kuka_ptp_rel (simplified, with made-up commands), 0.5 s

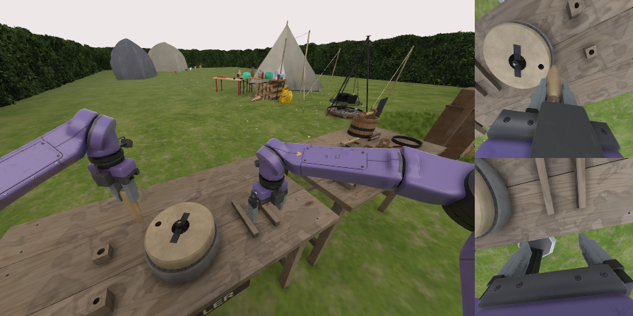R joints 130 32 61 101 93 95 4, 478 -109 194, 1 0 -100, 43 -90 0, 94. L joints 117 60 86 97 54 138 -22, 486 308 268, 0 1 -100, 15 99 1, 30. Torso joints 676. Base. Camera 140 -3 614, 85 -3 -53, -4 -100 0

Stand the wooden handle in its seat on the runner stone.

R: PTP_REL {A1 -0.04, A2 0.03, A3 -0.02, A4 0.05, A5 -0.02, A6 -0.06, A7 0.04}
L: PTP_REL {A1 -5.31, A2 -3.27, A3 3.87, A4 0.68, A5 -0.23, A6 -2.26, A7 5.53}
L: GRIP(0.2)
